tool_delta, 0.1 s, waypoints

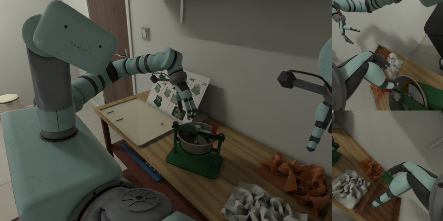R 309 232 306, 0 100 0, 76 0 65, 81, tips 13 -10 103, 18 89 104, 3 89 105. L 72 352 595, 12 99 -3, -46 8 88, 45, tips 13 -10 104, 18 -68 105, 3 -68 105. Base. Camera 629, 0 50 87, 100 0 0

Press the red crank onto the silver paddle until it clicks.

done
